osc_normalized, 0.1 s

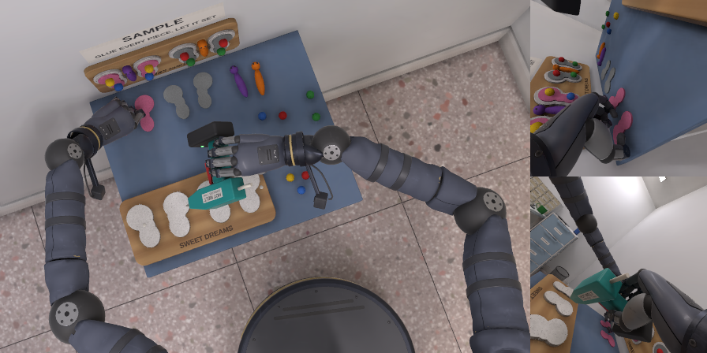R 523 200 944, 14 70 -70, -15 71 69, 22, tips 16 26 125, 22 64 125, 5 63 125, -12 62 122, -28 60 109. L 688 421 784, 48 15 -87, -30 96 0, 18, tips 17 -24 107, 17 -70 108, 6 -43 74, -10 -40 66, -21 -39 60. Base. Camera 318 136 2164, 14 -2 -99, -13 -99 0

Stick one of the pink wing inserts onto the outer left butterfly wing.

[0.000, 0.000, 0.000, 0.000, 0.000, 0.000, 0.86, 0.000, 0.000, 0.000, 0.000, 0.000, 0.000, 0.000, 0.000, 0.000, 0.000, 0.000, 0.000, 0.000, 0.000, 0.000, 0.000, 0.000, 0.000, 0.000, 0.000, 0.000, 0.75, 0.000, 0.000, 0.000, 0.000, 0.000, 0.000, 0.000, 0.000, 0.000, 0.000, 0.000, 0.000, 0.000, 0.000, 0.000, 0.000, 0.000, 0.000]
